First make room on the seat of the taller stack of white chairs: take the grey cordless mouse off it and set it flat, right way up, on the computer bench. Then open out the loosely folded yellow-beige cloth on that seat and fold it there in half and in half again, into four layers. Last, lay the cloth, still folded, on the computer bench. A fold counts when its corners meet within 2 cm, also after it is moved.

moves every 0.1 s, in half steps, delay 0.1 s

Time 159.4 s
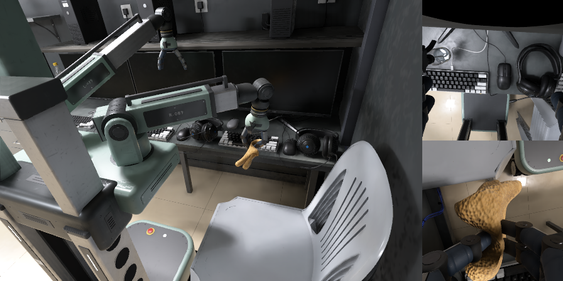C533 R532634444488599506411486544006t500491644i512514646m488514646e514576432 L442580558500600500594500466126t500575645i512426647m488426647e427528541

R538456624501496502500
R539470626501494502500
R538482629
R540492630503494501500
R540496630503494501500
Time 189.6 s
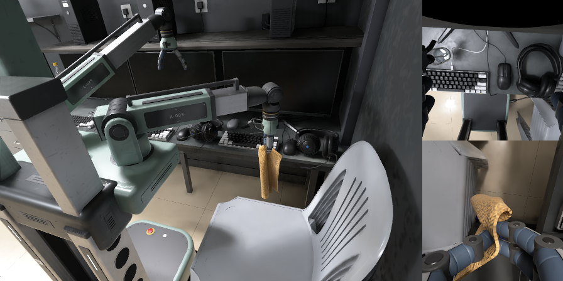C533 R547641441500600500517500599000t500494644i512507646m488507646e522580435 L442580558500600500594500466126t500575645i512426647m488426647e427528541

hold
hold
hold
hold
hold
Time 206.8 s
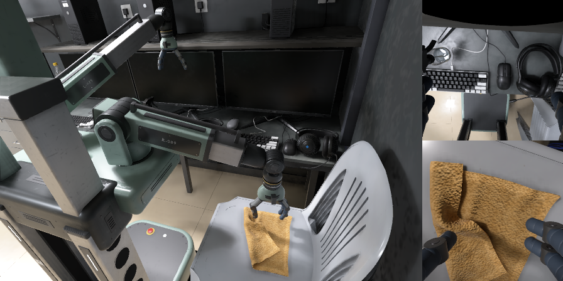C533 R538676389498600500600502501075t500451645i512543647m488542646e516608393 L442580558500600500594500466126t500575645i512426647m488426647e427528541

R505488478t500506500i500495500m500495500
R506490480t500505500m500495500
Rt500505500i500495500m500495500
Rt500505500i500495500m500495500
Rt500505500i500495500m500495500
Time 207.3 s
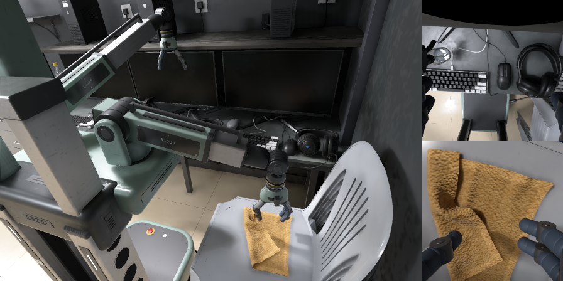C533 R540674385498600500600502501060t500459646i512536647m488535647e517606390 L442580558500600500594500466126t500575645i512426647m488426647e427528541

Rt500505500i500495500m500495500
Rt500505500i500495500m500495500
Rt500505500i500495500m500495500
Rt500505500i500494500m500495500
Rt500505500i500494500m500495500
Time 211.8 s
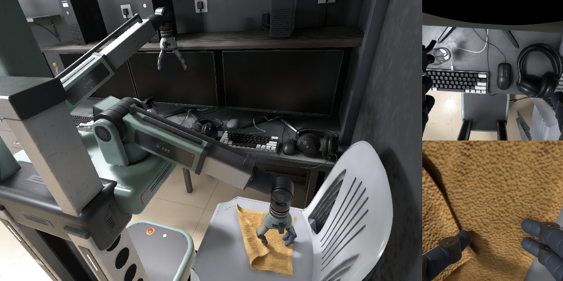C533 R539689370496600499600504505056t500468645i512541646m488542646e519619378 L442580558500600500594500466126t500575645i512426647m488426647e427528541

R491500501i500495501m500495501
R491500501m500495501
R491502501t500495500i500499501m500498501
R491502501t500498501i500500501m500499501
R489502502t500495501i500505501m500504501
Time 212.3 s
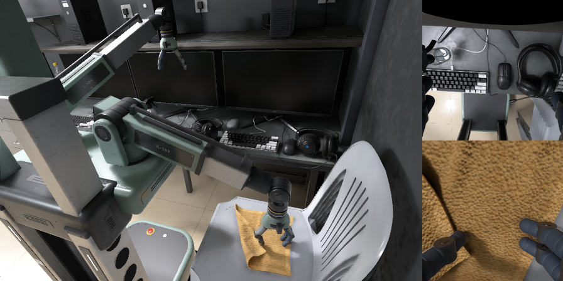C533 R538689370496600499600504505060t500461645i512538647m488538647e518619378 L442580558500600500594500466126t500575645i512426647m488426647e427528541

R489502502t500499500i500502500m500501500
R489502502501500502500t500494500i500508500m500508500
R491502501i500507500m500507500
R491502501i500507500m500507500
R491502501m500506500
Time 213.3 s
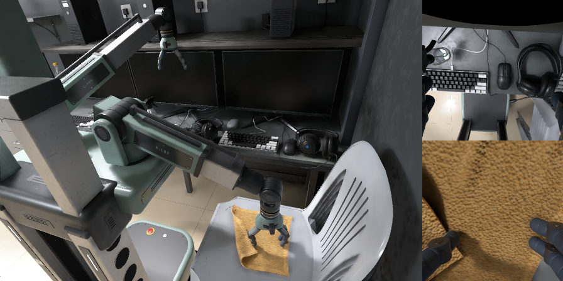C533 R533689370500600500600500505077t500455646i512549647m488549647e512618378 L442580558500600500594500466126t500575645i512426647m488426647e427528541

R453494500t500514499i500488500m500488500
R451496500t500497500i500499500m500499500
R450496498i500502500
R450496498
R451494500
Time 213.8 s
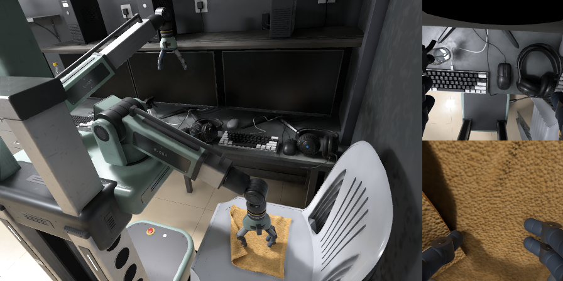C533 R522688369501600500600499505071t500456646i512544647m488544647e499617378 L442580558500600500594500466126t500575645i512426647m488426647e427528541

R451494500
R451494500t500499500
R452492499
R452492499
R454490498503500505500
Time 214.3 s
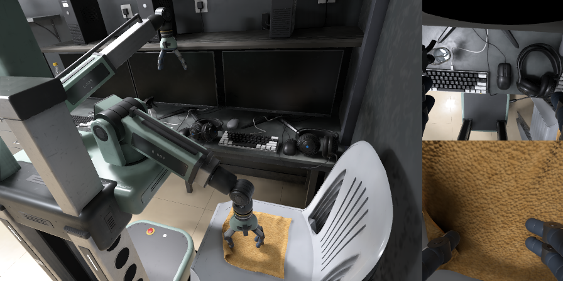C533 R512687369501600500600499505074t500454646i512544647m488545647e492615378 L442580558500600500594500466126t500575645i512426647m488426647e427528541

R456488496506500510500
R466488497507500512500
hold
hold
hold
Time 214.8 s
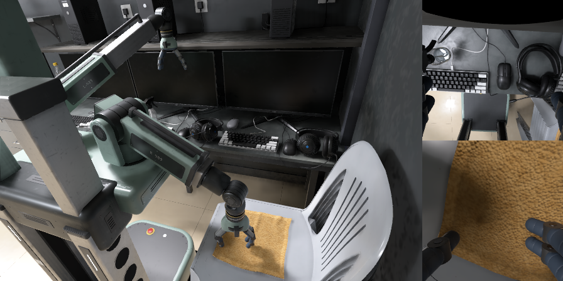C533 R505685368496600504600504505074t500454646i512544647m488545647e487614377 L442580558500600500594500466126t500575645i512426647m488426647e427528541

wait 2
R502494503t500501500i500499500m500499500
R513476513t500512500i500488500m500488500
R526454524499498503500
R532452530499488503500t500512500i500488500m500488500
R531462532497478502500t500512500i500488500m500488500
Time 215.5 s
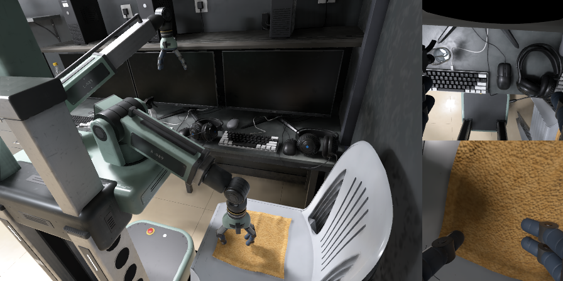C533 R507682370495600503600504506058t500462646i512537647m488537647e489611378 L442580558500600500594500466126t500575645i512426647m488426647e427528541

R526480531495468499500t500504499i500497499m500497499
R524490528493462500500t500512497i500491498m500491498
R521496527493458500500t500504499i500498499m500497499
R521500527494456501500t500512497i500491498m500491498
R520502530494456501500t500499501i500499501m500498501
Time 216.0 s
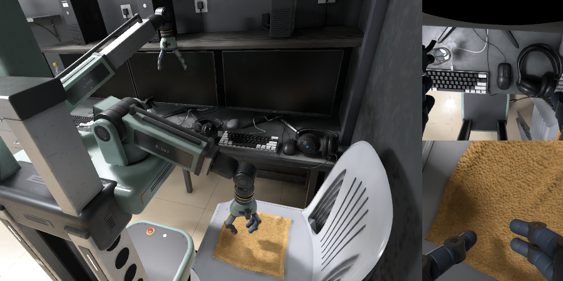C533 R513678377494600497595506531033t500476644i512526645m488526646e495608387 L442580558500600500594500466126t500575645i512426647m488426647e427528541

R520504530492456502500t500504499i500496500m500496500
R522504529493458504500t500495502i500502501m500502501
R521504527493458504500i500501501m500501501
R521504527494458506500
R522504529492456507500
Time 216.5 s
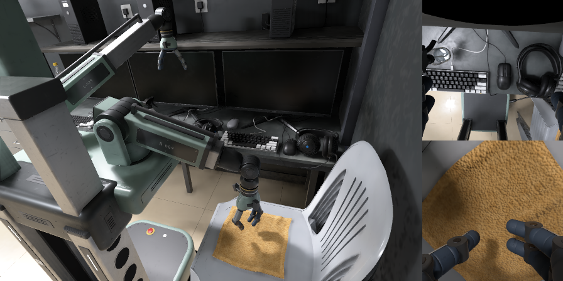C533 R517679382494599491582510557031t500476645i512524646m488524646e498609393 L442580558500600500594500466126t500575645i512426647m488426647e427528541

R522502529492456507500
R522502529492456507500
R520502530495458508500
R519504528494458509500
R520506525495458510500
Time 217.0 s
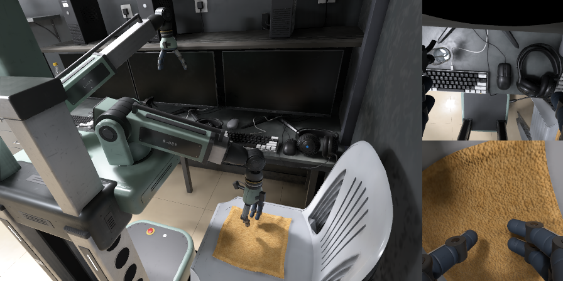C533 R523680389493598483556518581033t500475645i512524647m488524647e504611403 L442580558500600500594500466126t500575645i512426647m488426647e427528541

R517510525495460510500
R514518519495468508500
R512528516498480504500
R507534508
R504536507
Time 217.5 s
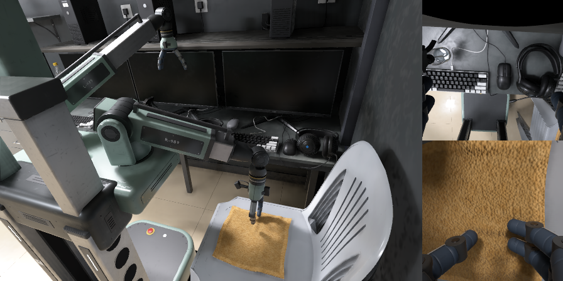C533 R526683393492597477534524591033t500475645i512524647m488524647e507614407 L442580558500600500594500466126t500575645i512426647m488426647e427528541

R506526510
R513512518500500500500
R519502524
R520500525m500502500
R520500525i500502500
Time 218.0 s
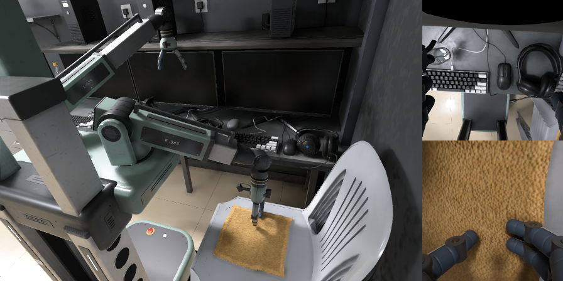C533 R528688396492597477533524591031t500475645i512523646m488523646e510619410 L442580558500600500594500466126t500575645i512426647m488426647e427528541

R520500525
R521500527i500503501m500503501
R520496525
R512476516i500503501m500504501
R503454501i500503501
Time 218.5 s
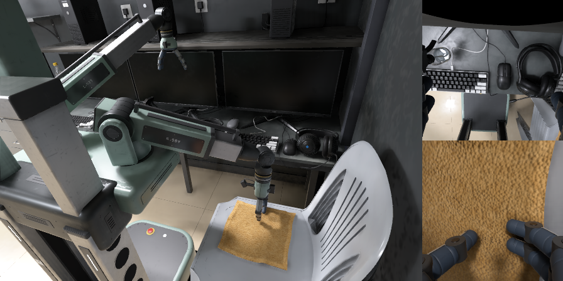C533 R533688401492597477533524591032t500475645i512523646m488523646e514619414 L442580558500600500594500466126t500575645i512426647m488426647e427528541

R491440473i500501500m500502500
R478438445m500499500
R468450416i500499500
R460462400
R460476396508500498500i500499500
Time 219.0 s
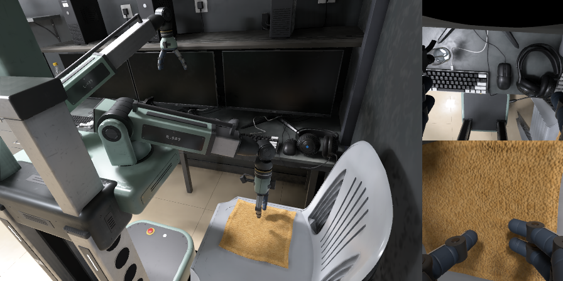C533 R531678394492597478533524591034t500475645i512525647m488525647e512610408 L442580558500600500594500466126t500575645i512426647m488426647e427528541

R460486400515500493500
R463496405526500489500
R464504410532500487500
R466508409537500484500
R467510415536500485500
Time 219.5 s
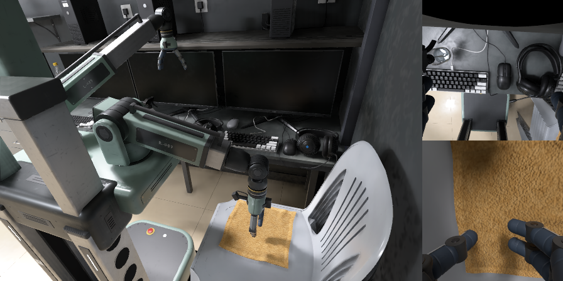C533 R523675373497600491534510594033t500475645i512525647m488525647e502607385 L442580558500600500594500466126t500575645i512426647m488426647e427528541

R477508439526500489500
hold
R496500493
hold
hold
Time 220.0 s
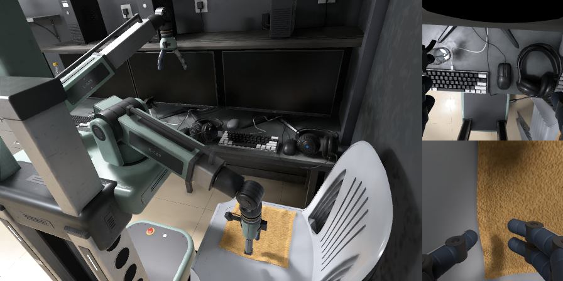C533 R519677361503600509534491594033t500475645i512525647m488525647e496608368 L442580558500600500594500466126t500575645i512426647m488426647e427528541

R500520500
R502540499498502501500
R503554498
R502552499500502500500
R502544499
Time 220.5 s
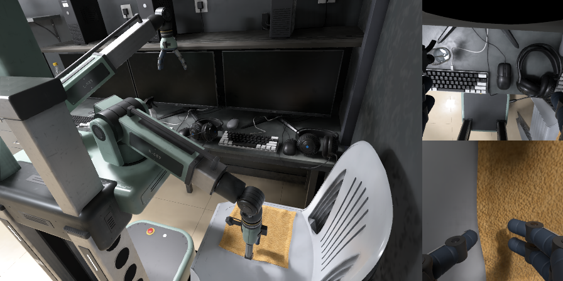C533 R519684361503600508535492593033t500475645i512525647m488525647e497613368 L442580558500600500594500466126t500575645i512426647m488426647e427528541

R497536499
R498520501
R498510501
Rt500504501i500495500m500495500
hold
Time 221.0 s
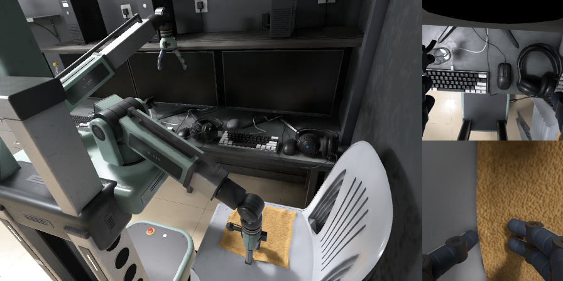C533 R519689361503600508535492593032t500475645i512525647m488525647e497618367 L442580558500600500594500466126t500575645i512426647m488426647e427528541

R499504503i500494500m500495500
Rt500504500i500494500m500495500
Rt500505500i500494500m500495500
Ri500494500m500495500
Rt500504501i500494500m500495500
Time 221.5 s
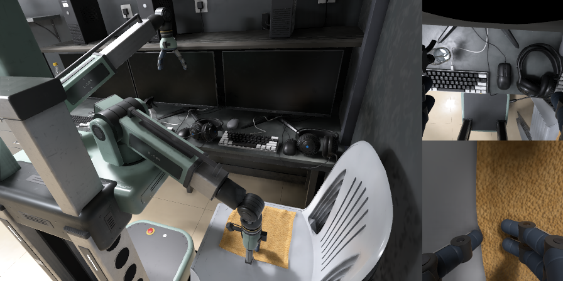C533 R519689361503600508535492593019t500481645i512516647m488517647e497618367 L442580558500600500594500466126t500575645i512426647m488426647e427528541

Rt500504501i500494500m500495500
Ri500494500m500495500
Rt500504501i500494500m500495500
Rt500505500i500494500m500494500
Rt500505500i500494500m500494500
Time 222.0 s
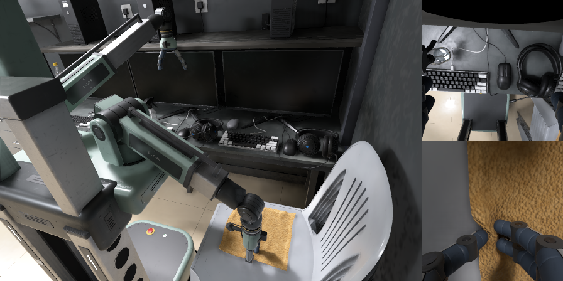C533 R519689361503600508535492593004t500488646i512508647m488510647e497618367 L442580558500600500594500466126t500575645i512426647m488426647e427528541

Rt500505500i500494500m500494500
Rt500505500i500494500m500494500
Rt500506499i500498499m500494499
Rt500505498i500495498m500496498
Rt500511495i500490495m500491496
Rt500517492i500485494m500487494
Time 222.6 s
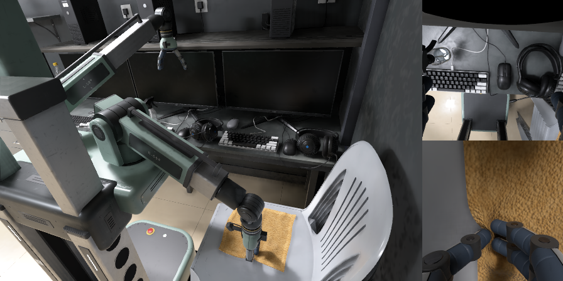C533 R519689361503600508535491593000t500490646i512505647m488506647e497618367 L442580558500600500594500466126t500575645i512426647m488426647e427528541

Rt500519491i500483493m500485493
Ri500484493
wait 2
R505486516
R511466530
R518448545
R521444553
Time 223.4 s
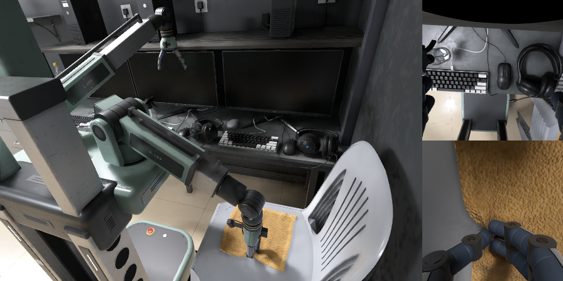C533 R521685365503600508535491593000t500491646i512503647m488504647e498615371 L442580558500600500594500466126t500575645i512426647m488426647e427528541

R524450563
R528458572
R529470578
R530480580
R530490580
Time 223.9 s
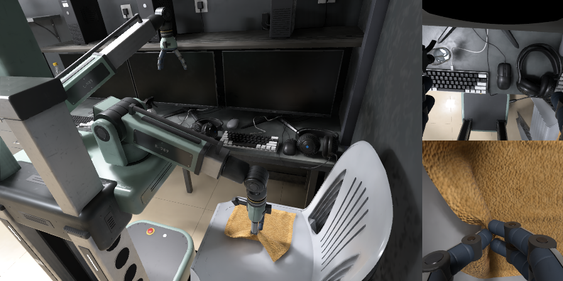C533 R526677378503600508535491593000t500491646i512503647m488504647e501608380 L442580558500600500594500466126t500575645i512426647m488426647e427528541

R530498580
R530502580
R529506578
R528512572
R524522563
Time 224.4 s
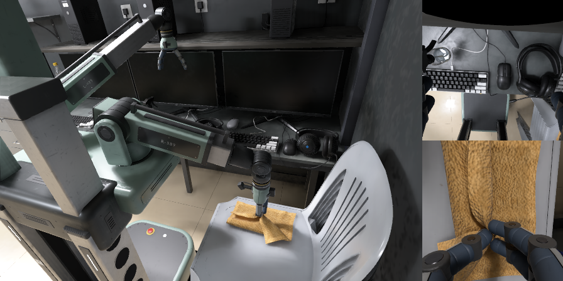C533 R532677395503600508535492593000t500491646i512503647m488504647e506608394 L442580558500600500594500466126t500575645i512426647m488426647e427528541

R517534548
R512540535
R505530520
hold
R499502503500500500500
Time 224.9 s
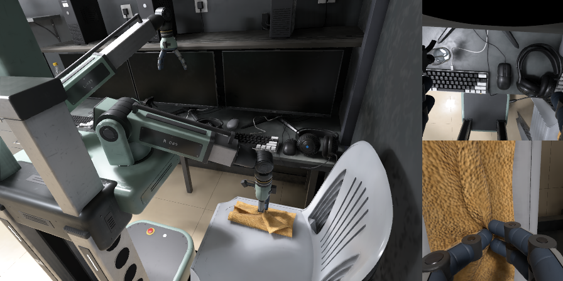C533 R535684404503600508535491593000t500491646i512503647m488504647e510614401 L442580558500600500594500466126t500575645i512426647m488426647e427528541

hold
hold
R500482504
R502466508
R505456511
R506462513
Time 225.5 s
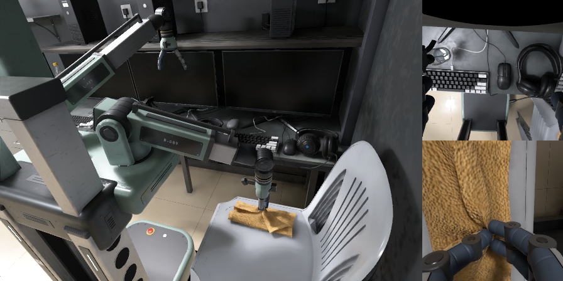C533 R536681405503600508535491593000t500491646i512503647m488504647e510613402 L442580558500600500594500466126t500575645i512426647m488426647e427528541

R504488514
R504514514
R503532512
R505536511
R502526508
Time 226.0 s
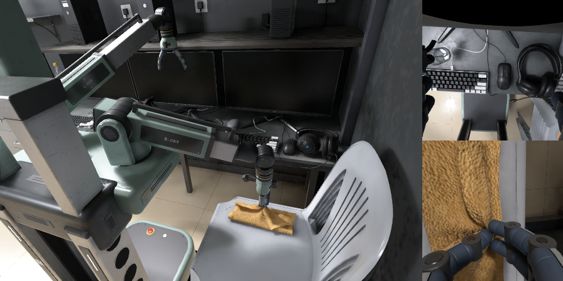C533 R537682408503600508535491593000t500491646i512503647m488504647e511612404 L442580558500600500594500466126t500575645i512426647m488426647e427528541

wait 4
Rt500517491m500487494
Rt500510494i500494496m500494496
Rt500497498i500508499m500507499
Rt500488500i500517500m500516500
Rt500486500i500519500m500518500
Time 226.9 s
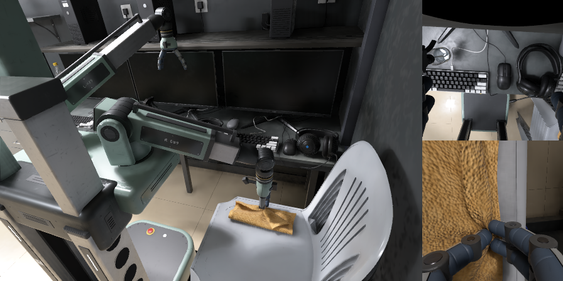C533 R537685409503600508535491593000t500491645i512504646m488505646e512615405 L442580558500600500594500466126t500575645i512426647m488426647e427528541

Rt500488501m500514501
Rt500495500i500506500m500506500
hold
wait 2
R504494514
R508488525
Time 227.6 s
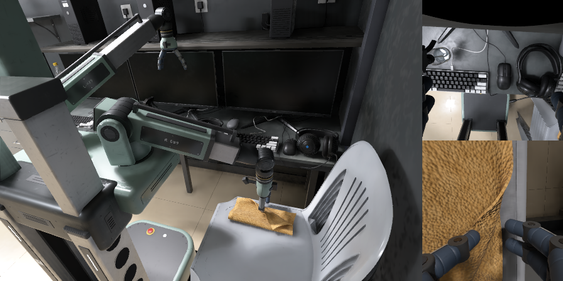C533 R537685409503600508535491593027t500477645i512522647m488521646e512614405 L442580558500600500594500466126t500575645i512426647m488426647e427528541

R511468533
R513450532t500497500i500503500m500503500
R515438524500496500500
R517438513500490500500
R520452502497478499500
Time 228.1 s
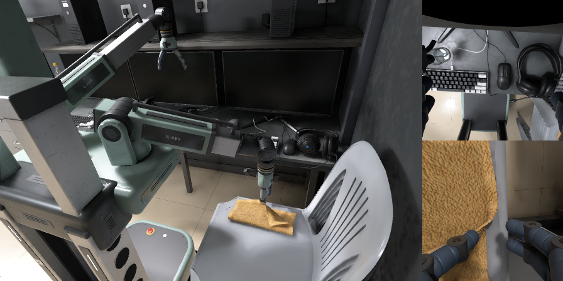C533 R540676414503600508534491594032t500475645i512524647m488524646e514607410 L442580558500600500594500466126t500575645i512426647m488426647e427528541

R518466496495466499500
R519478489493458500500
R519482486493456500500
R520486483493454500500
R521488480493454500500
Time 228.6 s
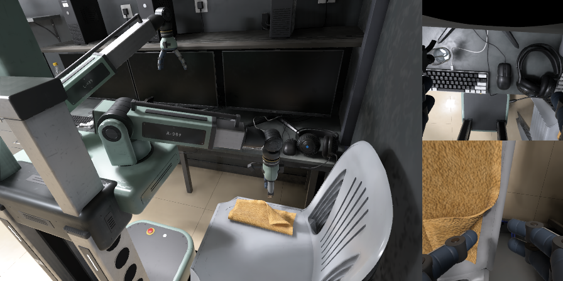C533 R544670413502600505511495599033t500474645i512524647m488524646e518603410 L442580558500600500594500466126t500575645i512426647m488426647e427528541

R519492477494454501500
R519494474494454501500
R517498473497454502500
R517500473497454502500
R515502475499456503500
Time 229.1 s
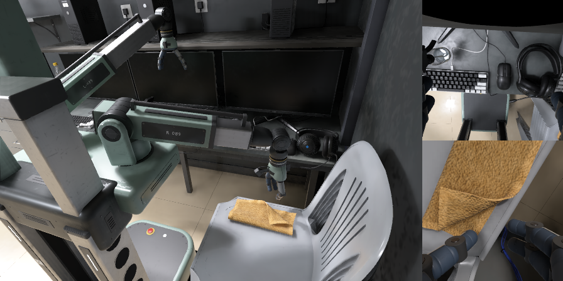C533 R548669408500600501477499597033t500474645i512524647m488524646e524602408 L442580558500600500594500466126t500575645i512426647m488426647e427528541

R515504475502456503500
R514506473503454505500
R513510471503454505500
R512510469502454503500
R510512470504454502500
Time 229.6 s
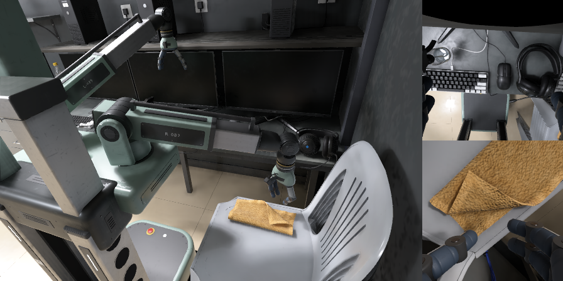C533 R552671402496600502445497584033t500474645i512524647m488524646e529604403 L442580558500600500594500466126t500575645i512426647m488426647e427528541

R510512470504454502500
R511512468505454504500
R512512469505454504500
R512512469505454504500
R512512469504454502500
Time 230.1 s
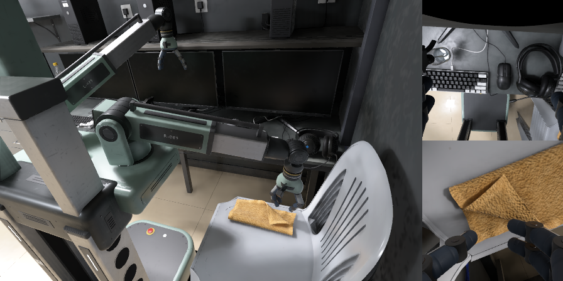C533 R554674395493600503420493560033t500474645i512524647m488524646e534607397 L442580558500600500594500466126t500575645i512426647m488426647e427528541

R511510472505458501500
R506506480504470502500
R503502489
R501500497500496500500
R498498501
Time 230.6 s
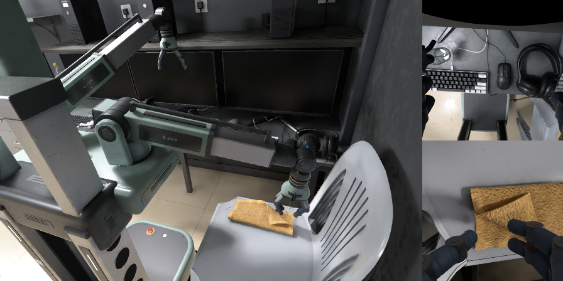C533 R556676390490599504407489536033t500474645i512524647m488524646e538609392 L442580558500600500594500466126t500575645i512426647m488426647e427528541

hold
hold
hold
R494496509497514499500t500498500i500502500m500502500
R487496517496528498500
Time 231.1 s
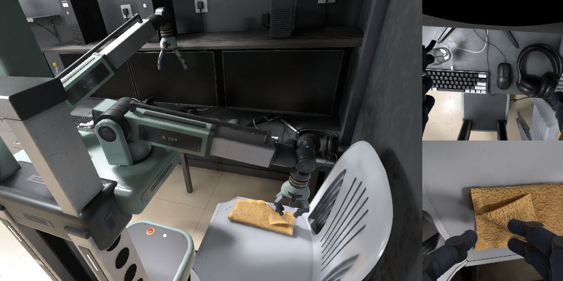C533 R556676390490599504407490536033t500474645i512524647m488524646e538609392 L442580558500600500594500466126t500575645i512426647m488426647e427528541

R481494523495538496500t500499500
R480494524495542496500
R480494524495542496500
R480494524495544496500
R480494524495542496500
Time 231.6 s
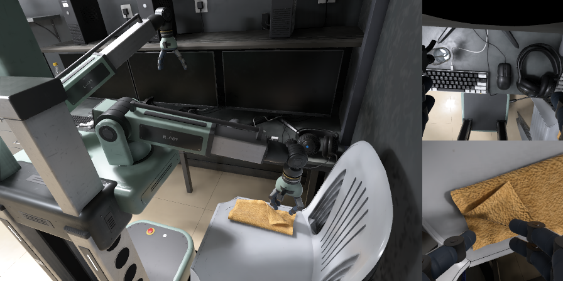C533 R552675395494600502423494564037t500473645i512526647m488526646e531608397 L442580558500600500594500466126t500575645i512426647m488426647e427528541

R480496524495542496500
R480496524497542495500
R480496524497542495500
R481496526497542495500
R480498524497542495500
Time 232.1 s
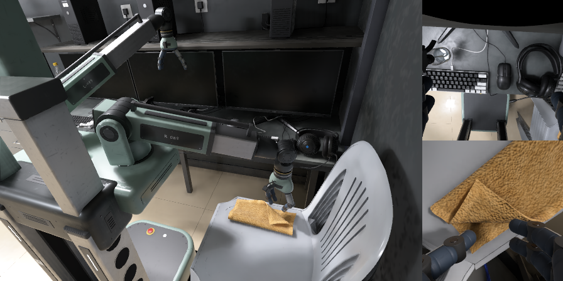C533 R548675400498600501445498583037t500473645i512526647m488526646e526607401 L442580558500600500594500466126t500575645i512426647m488426647e427528541

R481498523498542497500
R481498523499542498500
R482498525502542499500
R481500523502544499500
R481500523502544499500
